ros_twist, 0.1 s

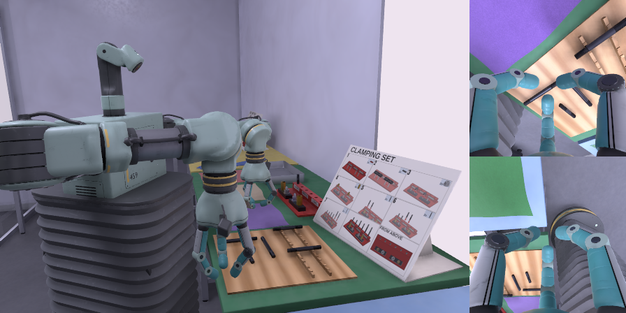R 481 -302 160, 1 0 -100, -100 8 0, 25, tips 0 -21 147, 18 11 147, -18 10 147. L 396 188 97, 0 1 -100, 94 33 0, 26, tips 0 21 133, 18 -11 133, -18 -11 133. Base. Camera 707 -835 486, -34 92 -20, 94 34 -3

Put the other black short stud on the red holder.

right_twist: {linear: {x: 0.000, y: 0.000, z: 0.000}, angular: {x: 0.00, y: 0.00, z: 0.00}}
right_gripper: {position: 0.026}
right_thumb: {thumb_x: 0.000, thumb_y: 0.000, thumb_z: 0.000}
right_index: {index_x: 0.000, index_y: 0.000, index_z: 0.000}
right_middle: {middle_x: 0.000, middle_y: 0.000, middle_z: 0.000}
left_twist: {linear: {x: 0.013, y: -0.190, z: -0.040}, angular: {x: 0.01, y: 0.01, z: 0.28}}
left_gripper: {position: 0.026}
left_thumb: {thumb_x: 0.000, thumb_y: 0.000, thumb_z: 0.000}
left_index: {index_x: 0.000, index_y: 0.000, index_z: 0.000}
left_middle: {middle_x: 0.000, middle_y: 0.000, middle_z: 0.000}
cmd_vel: {linear: {x: 0.000, y: 0.000}, angular: {z: 0.00}}
